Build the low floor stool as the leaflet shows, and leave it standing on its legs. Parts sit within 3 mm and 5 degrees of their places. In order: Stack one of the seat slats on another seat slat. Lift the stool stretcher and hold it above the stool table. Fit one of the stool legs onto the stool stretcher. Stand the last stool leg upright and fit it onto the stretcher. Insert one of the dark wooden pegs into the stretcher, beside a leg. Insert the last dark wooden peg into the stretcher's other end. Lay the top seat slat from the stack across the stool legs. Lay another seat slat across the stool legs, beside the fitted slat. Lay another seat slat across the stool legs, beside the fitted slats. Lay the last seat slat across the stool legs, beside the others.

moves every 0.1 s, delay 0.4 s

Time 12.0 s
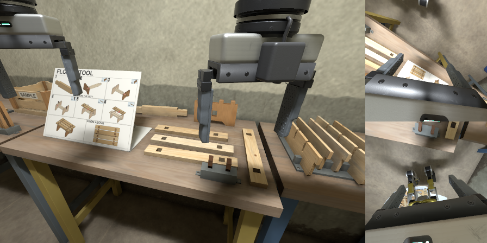C526 R524530302500600500599500514110e592488282 L434522327500600500401500486110e409485261 E492526

hold
R500499500 L500499500
R500495500e500495500 L500495500e500495500
R500489500e500489500 L500489500e500489500
R500484500e500483500 L500483500e500483500
R500480500e500480500 L500479500e500480500
R500475500e499478500 L500475500e501478500
R500474500e499478500 L500475500e502478500
R500477500e499479500 L500478500e501479500
R500480500e500479500 L500480500e500480500
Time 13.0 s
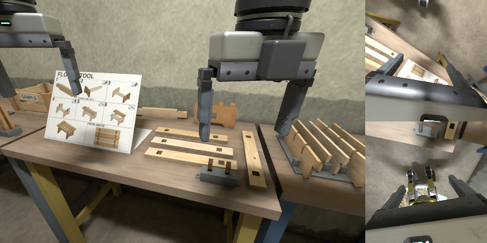C526 R524530302500600500599500514110e592488282 L434522327500600500401500486110e410485261 E492526

R500480500e500479500 L500480500e500480500
R500480500e500480500 L500480500e500480500
R500479500e500480500 L500479500e500480500
R500480500e500480500 L500480500e500480500
R500481500e500480500 L500481500e499480500
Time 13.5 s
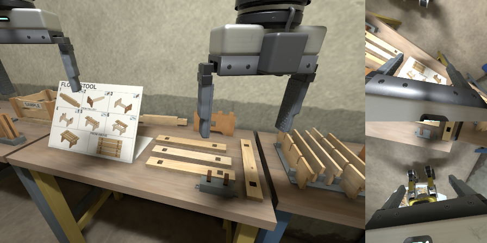C526 R524529302500600500599500514110e592488282 L434521327500600500401500486110e410484262 E492526

R500481500e500480500 L500480500e500479500
R500479500e500479500 L500479500e500479500
R500480500e500479500 L500480500e500479500
R500480500e500479500 L500480500e499479500
R500478500e500479500 L500478500e500479500
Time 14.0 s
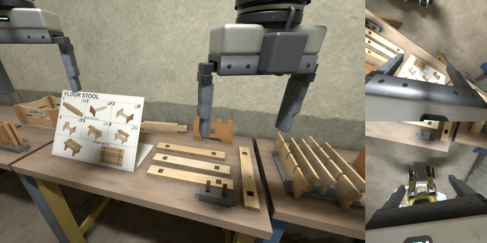C526 R524529302500600500599500514110e592488282 L434521327500600500401500486110e410484262 E492526

R500478500e500479500 L500479500e500479500
R500479500e500479500 L500480500e500479500
R500480500e500479500 L500479500e500479500
R500480500e500479500 L500479500e500479500
R500480500e500479500 L500480500e500479500
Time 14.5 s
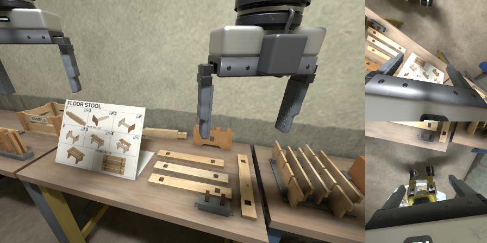C526 R524529302500600500599500514110e592488282 L434521327500600500401500486110e410485262 E492526

R500482500e501480501 L500483500e499480500
R500487500e501482501 L500487500e497482499
R500493500e501489501 L500493500e498489500
hold
hold
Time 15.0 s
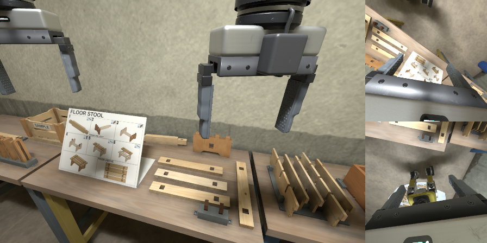C526 R524529302500600500599500514110e592488282 L434521327500600500401500486110e410484262 E492526

hold
hold
hold
L500499500 B501500503
B506500516
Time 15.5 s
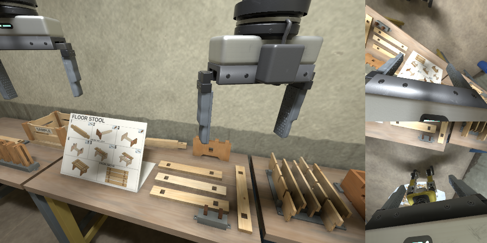C526 R524531302500600500599500514110e593489282 L434523327500600500401500486110e409485261 E492526

B513500534
L498500501 B519501549
R498500502 L497501501 B521501554
B518501549
B512500534
L502499499 B506500515
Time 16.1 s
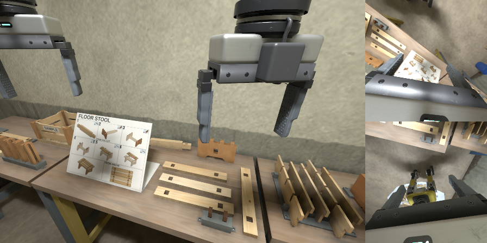C526 R524530302499600500599501514110e592489283 L434522327500600500401500486110e409485262 E492526

L503499500 B509500506
B520501509
R500501502 B535501518
B547501525
L498501502 B556501530
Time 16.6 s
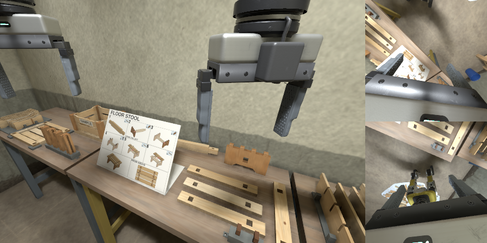C526 R524530302500600500599500514110e593488282 L434523327501600500401500486110e409485261 E492526

R500500501 B561502533
B563502534
B561502533
B555501530
B545501525
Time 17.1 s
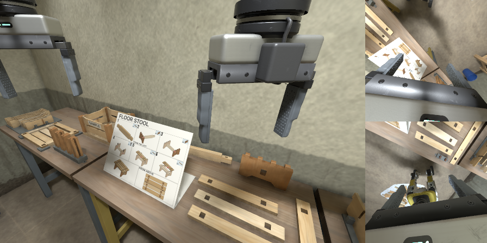C526 R524531302500600500599500514110e592489282 L434522327500600500401500486110e409485262 E492526

B534501519
L501499498 B520501512
hold
hold
hold
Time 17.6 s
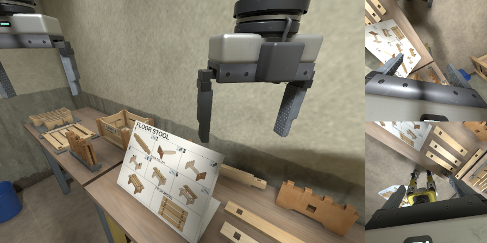C526 R524531302500600500599500514110e592488282 L434523327500600500401500486110e409485261 E492526

hold
hold
hold
hold
hold
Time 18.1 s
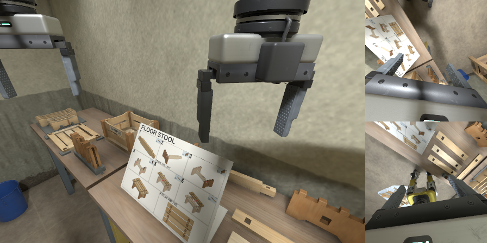C526 R524530302500600500599500514110e592488283 L434522327500600500401500486110e409485262 E492526

R500500500
hold
hold
R500500500 E498512
E494538
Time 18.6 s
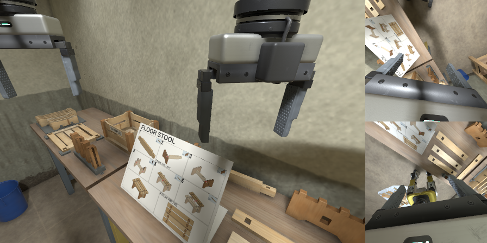C526 R524530302500600500599500514110e592488282 L434522327500600500401500486110e409485261 E492526

E489567
E486585
E486582
E490557
hold
hold
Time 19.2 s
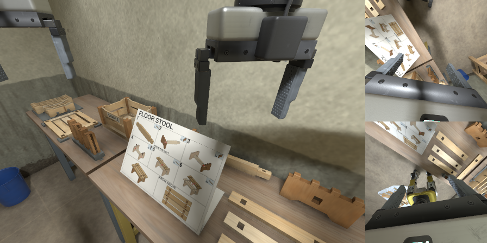C533 R523528303500600500599500516110e591486285 L432520326500600500401500484110e409482260 E491533

hold
hold
hold
hold
R504507502500502500460
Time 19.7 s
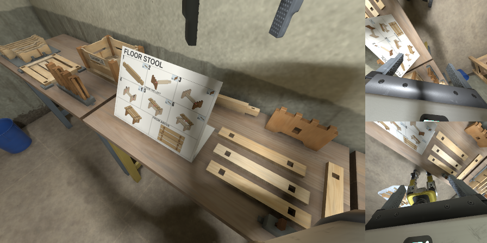C550 R519522307500600500598500522110e588480293 L427514325500600500402500479110e407477258 E488550

R508517504500506500460
R516531508500515500465
R521542510500523500500e521516499
R525548512500530500500e523518497
R525549512500534500500e522519497
R525550512500535500500e520520497
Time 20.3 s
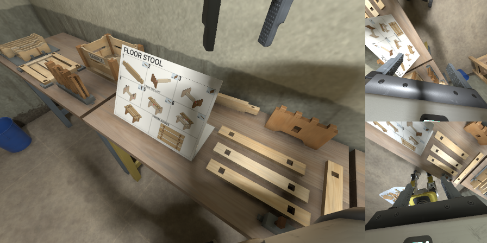C550 R521527308500600500599500515069e590482293 L427514325500600500402500479110e407477258 E488550

R526550512500536500500e519520497
R526549512500537500500e519527500
R526549512500537500500e520537503
R526550513500537500500e520540501
R526549513501537499500e518538498
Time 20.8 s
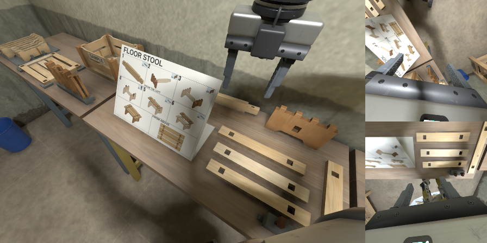C550 R534553314500600500591500459068e601492292 L427514325500600500402500479110e407477258 E488550

R526548513501537499500e515536496
R526548513500537500500e513532494
R527549513500537500500e510529494
R527549513501537500500e508525494
R526549512501536500500e505521496
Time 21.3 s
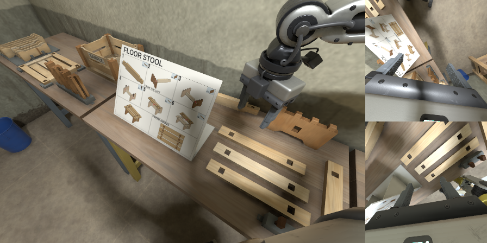C550 R548579321500600500544500410068e611510292 L427514325500600500402500479110e407477258 E488550

R525549512501535500500e503520498
R524549511500532499500e500518502
R521547510500528500500
R514537507501519500500
R507524504501510500500
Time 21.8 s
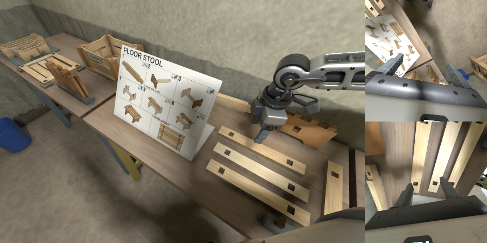C550 R562606328500600500478500402068e617525289 L427514325500600500402500479110e407477258 E488550

R502511501
R500504500
hold
hold
R499506500
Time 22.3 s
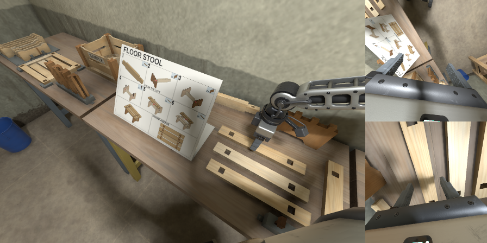C550 R569625332500600500444500417068e615531291 L427514325500600500402500479110e407477258 E488550

R499512501
R499516500
R500515500
R500509500
hold
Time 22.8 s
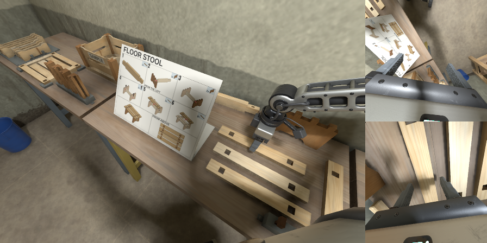C550 R569627332500600500445500417068e615532292 L427514325500600500402500479110e407477258 E488550

hold
R500500500500500500460
R500500500500500500460
R500500500500500500460
R500500500500500500490
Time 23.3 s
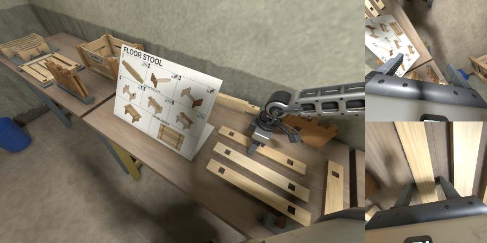C550 R569632332500600500445500417068e613534294 L427514325500600500402500479110e407477258 E488550

R500500500500500500490
R500500500500500500490
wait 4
R500494499
R499488495
R494483483500501500500
R489481470
R486485461
R485491459
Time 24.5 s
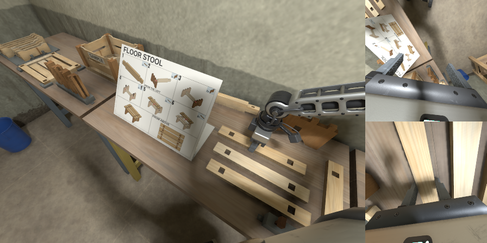C550 R569631332500600500445500417044e613534294 L427514325500600500402500479110e407477258 E488550

R488499467
R493504480
R497504491
hold
hold
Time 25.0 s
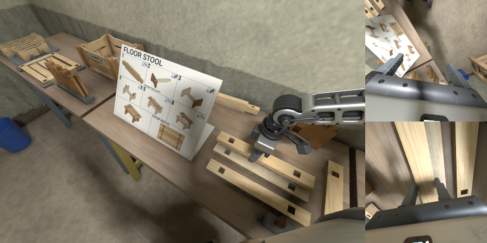C550 R563623316500600501444500417044e619532287 L427514325500600500402500479110e407477258 E488550

hold
R500503501
R500507501
R500509500
R500508500500501500525e498507501
R500505499
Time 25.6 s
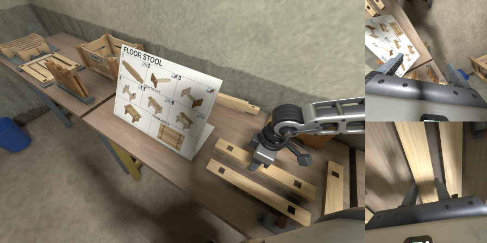C550 R562625311500600500444500417044e619533286 L427514325500600500402500479110e407477258 E488550

hold
R500500501
hold
hold
hold
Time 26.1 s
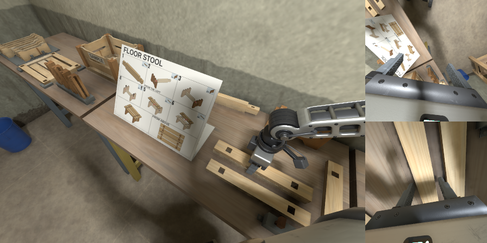C550 R562629311500600500443500418069e618536287 L427514325500600500402500479110e407477258 E488550

R500494500
R500489502
R499487513502499501500
R498489525504498503489
R497490540506498504500
R497492549506497505500
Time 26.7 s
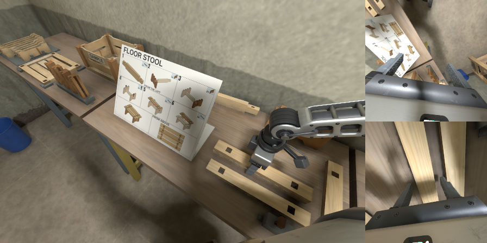C550 R562627311500600500443500418069e618535287 L427514325500600500402500479110e407477258 E488550

R496492553507497506500
R496493554508497506500
R496493554508497505500e489496516
R496494553508497505500
R497493554508497505500
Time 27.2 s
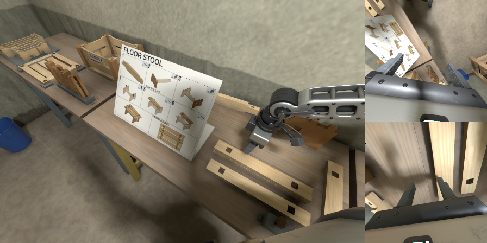C550 R560622330493599508447503416058e617534288 L427514325500600500402500479110e407477258 E488550

R497494553508497506500
R497494554508497506500
R497494553508497505500
R496494551508497505500
R497496547508498504500
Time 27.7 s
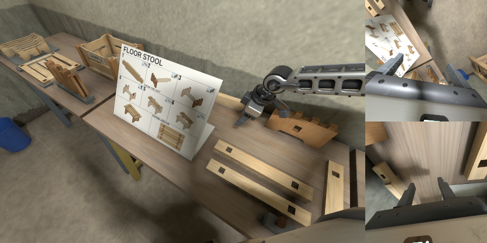C550 R558618358482596521451510414058e611533297 L427514325500600500402500479110e407477258 E488550

R498499536506499503500
R499501522504499502500
R500501510
R500500503
hold
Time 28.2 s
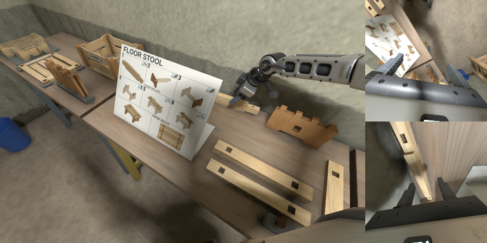C550 R556615385473590533453518413058e601538306 L427514325500600500402500479110e407477258 E488550

hold
R500509500
R500518500
R500525500
R500527500
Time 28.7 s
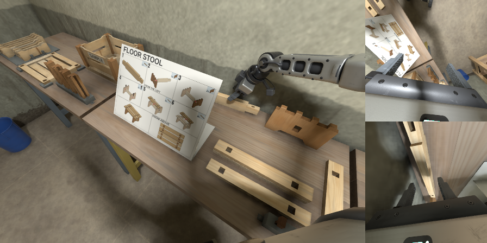C550 R556615389471589535454519413058e598540308 L427514325500600500402500479110e407477258 E488550

R499524500501500501500
R500519500
R501511500
R500504500
hold
